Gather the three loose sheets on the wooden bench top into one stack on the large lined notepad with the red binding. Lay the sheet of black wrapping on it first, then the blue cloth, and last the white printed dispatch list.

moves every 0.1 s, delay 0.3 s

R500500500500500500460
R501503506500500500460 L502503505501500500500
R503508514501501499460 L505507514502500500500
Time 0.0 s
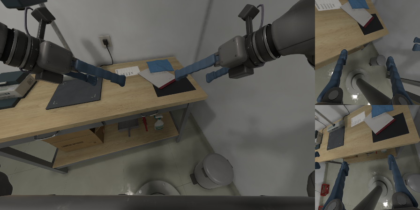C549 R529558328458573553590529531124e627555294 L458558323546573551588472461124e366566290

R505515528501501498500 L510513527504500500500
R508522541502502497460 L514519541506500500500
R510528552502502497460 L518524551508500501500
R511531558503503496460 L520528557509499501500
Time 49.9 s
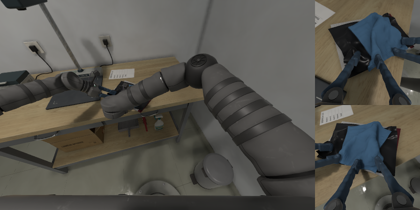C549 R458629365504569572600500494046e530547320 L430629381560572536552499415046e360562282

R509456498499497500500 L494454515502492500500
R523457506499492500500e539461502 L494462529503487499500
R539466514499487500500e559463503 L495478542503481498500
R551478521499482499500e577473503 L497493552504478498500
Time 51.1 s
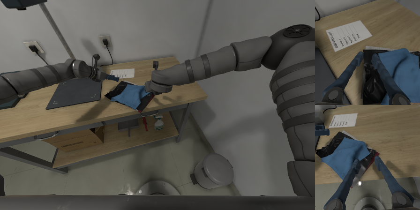C549 R492609376477571567595500533046e579531319 L425616414536566566587502451028e368556294

R554493523499480500500 L496506557505474499500
R544493519500484500500 L496506557505475499500
R533494515501488500500 L496509556505476499500
R520496509 L496517549504480499500
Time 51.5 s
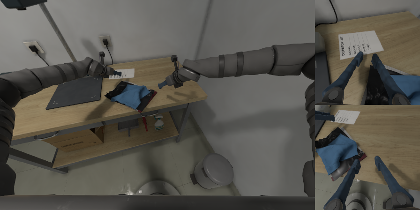C549 R511607384463572558584500554046e603534309 L424617432517562576597501477028e380557306

R510498505500496500500 L496528541503485499500
L497532529
L498532519
L498527510
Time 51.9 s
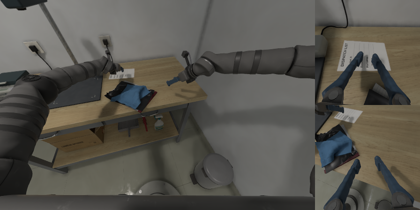C549 R521605388455572553577500564046e612534303 L423621450499558581600500501028e399563317

L499522505
L499514502
hold
hold
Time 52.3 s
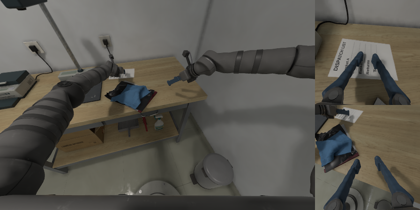C549 R522605389455572553576500565046e613535303 L422630456495558582600500506028e417572322

hold
hold
hold
R500501500
R500502500
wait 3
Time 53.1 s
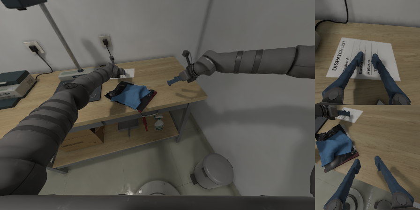C549 R522605389455572553576500565046e613535303 L422632457495557582600500506028e420575322

hold
R491502501500501500469 L500496499
R482504501499501500500 L500484498
R470506501499502499500 L500466497
R464506500499502499500e470496519 L499450494500500500487
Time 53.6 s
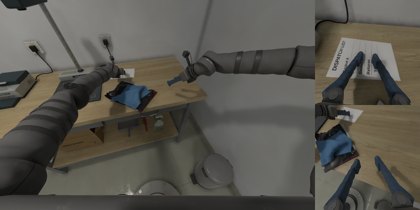C549 R522606388455572553576500565046e613535303 L422632457495557582600500506028e420575322

R461507500499502499500 L502446484498502500500e456455491
R460508501498503499500 L503450470496505501500
R459508500 L506465453494508501500
R458508500499503498500 L508482441493510501500
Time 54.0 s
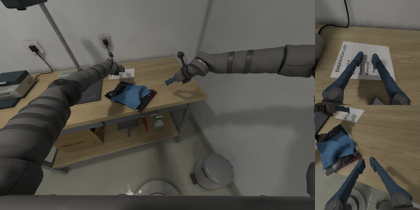C549 R514607389456573553577500564015e607535307 L423623456495557582600500506028e413568322

R459509500499503498500 L509495433492512501500
R459508501 L511501430491513501500
R459508501499502499500e460502514 L511503430491513501500e453483464
R460509501498502499500 L511504430491513501500e458484465
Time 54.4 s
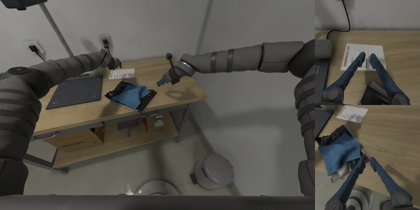C549 R501610389458574552579500562015e596534313 L424610444499561580600501500015e395554315

R462513501498502499500 L511505430491513501500e463486465
R467517502499502499500 L510504430491513501500e465489465
R474522503 L511504429490513501500e468491465
R482527504500501500500 L511504430490513501500e471493466
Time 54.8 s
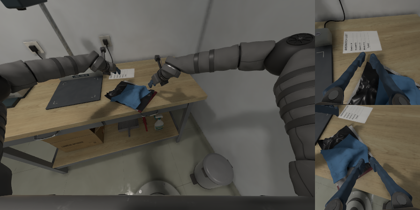C549 R488613389461576552580500560015e583535318 L427610422509567574599503486015e379549304

R489528505 L510508433491513501500e475496468
R493527505 L509512440492512500500
R495522503 L507521454494509500500
R498519501 L504529468
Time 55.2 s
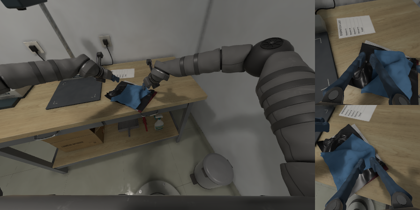C549 R478620390463577552581500558015e572541322 L431611396518575564596502471015e366545290

R500515501 L503534480
R500514500 L501533488
R500509500 L501529494
R500505500 L500524498
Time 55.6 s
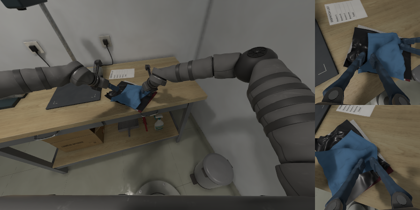C549 R477627391462577552581500558015e570545323 L432617382523578558593500462015e362547285

L500519499
L500516500
L500511500
L500507500499500500500
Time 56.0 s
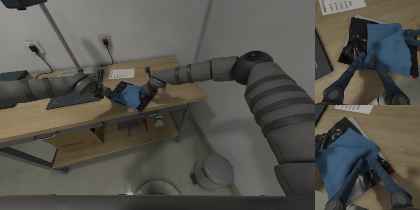C549 R477630391462576552581500558015e570547323 L433626380524578557592500462015e361551285

Le502498502
hold
hold
hold
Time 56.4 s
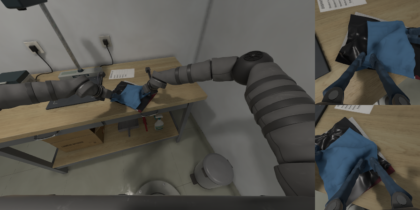C549 R477630392462576553581500558015e570547323 L433629380524578558592500462014e361553285

hold
hold
hold
hold
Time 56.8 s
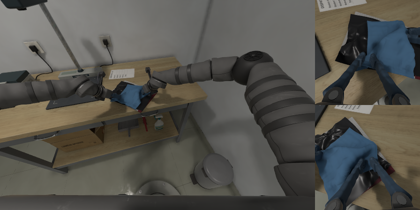C549 R477630392462576553581500558015e570547323 L433629380524578557592500462014e362552286

hold
R505502502
R510502504
R515502506
R517502507
R518502507
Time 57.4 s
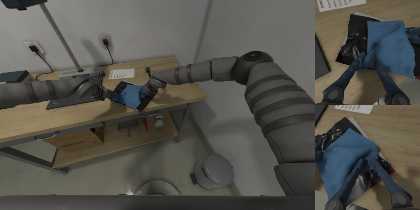C549 R477630392462576552581500558015e571547323 L433629380524578557592500462014e362552286

R517503507
R513503505
hold
hold
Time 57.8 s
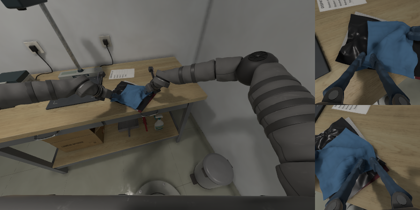C549 R482630394462576552581500558015e575547323 L433629380524578557592500462014e362552286

hold
hold
hold
hold
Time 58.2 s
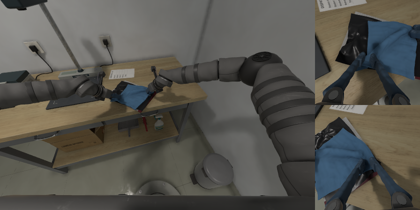C549 R484630394462576552581500558015e576548323 L433629380524578557592500462014e362552286

R502492501 L500496499
R500481499e500483498 L500484501
R492471489 L504470508
R481467475499499499500 L509459519501500500500
R469477460499497499500 L517466535
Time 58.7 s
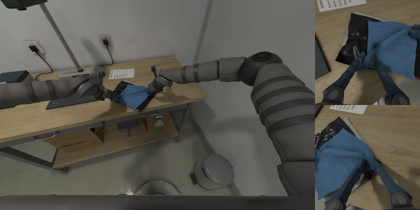C549 R484630394462576552581500558015e576547322 L433629380524579557592500462014e362552286

R462487451499497499500 L524479550502500500500e530489537
R457496445498496499500 L528491559502500499500e539495545
R456501444498496499500 L529498561e542500545
R460507449 L524510551502500499500e537508537
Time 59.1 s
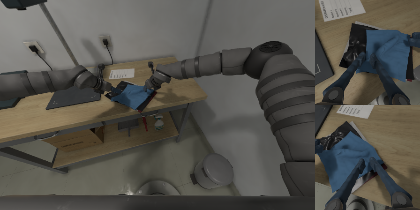C549 R480620388462577552581500559015e574540322 L435619384524578557592500462015e364548288

R467515457499497499500 L518523537
R479523472 L510531521
R488527485 L505532510
R496526494 L501527504
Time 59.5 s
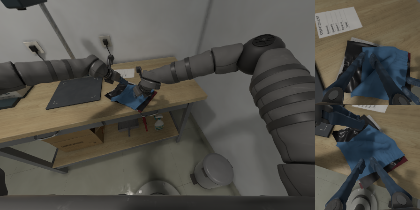C549 R466620371461578549578500562015e566537322 L444617403525578558592500461015e377547302

R499521498 L500521501501500500500
R500513499 L499513500
Re497501500
L499502505
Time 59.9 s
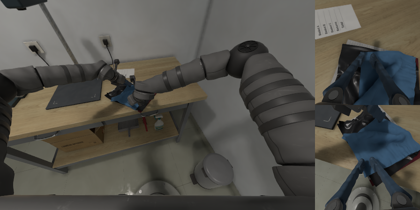C549 R460628364461579548577500563015e561541323 L447627408525577559592500461015e382552307

R500504500 L498502510
L497501514
L496501516
L496501517
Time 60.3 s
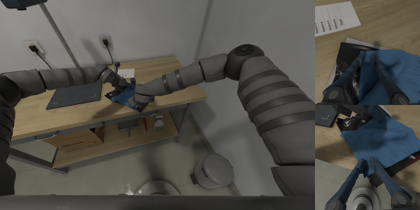C549 R460630364461578548577500563015e560542324 L446630409525577559592500461015e382554307

L496501517
L496502516
L496502515
L498501511
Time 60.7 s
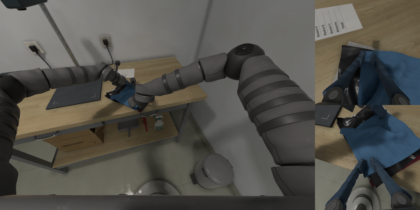C549 R460630364461578548577500563015e560542324 L445630413525577559592500461015e384555309

L498501507
hold
hold
hold
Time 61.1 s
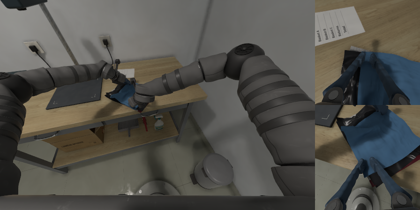C549 R460630364461578548577500563015e560542323 L444630418525577559592500461015e387556311

hold
hold
hold
hold
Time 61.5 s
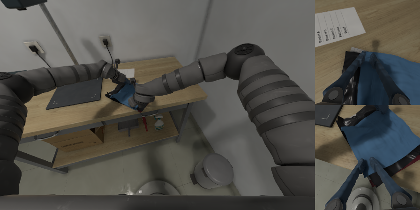C549 R460630364460578548577500564015e560542324 L444630419525577559592500461015e387557311

hold
hold
hold
hold
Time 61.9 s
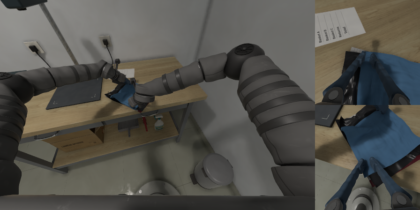C549 R460630364460578548577500564015e560542324 L444630419525577559592500461015e387557311

hold
hold
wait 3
R501495499 L500492499
R502485498 L499482499
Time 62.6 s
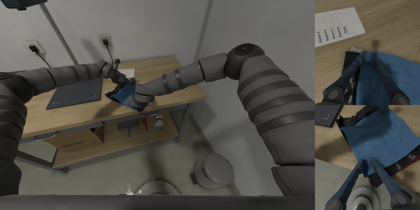C549 R460630364460578548577500564015e560542324 L444630419525577559592500461015e387557311

R504468498 L497465500501499500500e494479495
R509455499 L493455503502497500513
R522454505 L485460517505492499500
R536462512501499501500 L477475532508486499500
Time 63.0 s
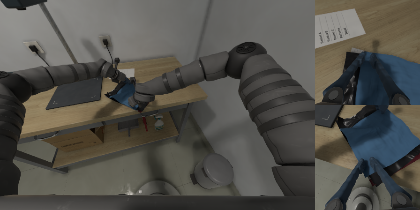C549 R461628363461579548577500563015e561541323 L444627418525577559592500462015e387556310

R548473519e550484489 L472492544510482498500
R555483523502499502500e554491487 L470501550512481498500
R559489526502500502500e554496486 L468506551513481498500
R560492526502500502500e554500484 L468509552513480499500
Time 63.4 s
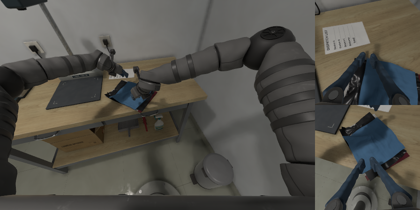C549 R470613366460578548577500564015e572531320 L438615426518572567596501473015e388550311

R560493527502500502500e552501482 L470512551512481499500
R560492526502499502500 L473515548511483499500
R560492526502499502500 L479523540508487499500
R560492526503499502500 L486530532506492499500
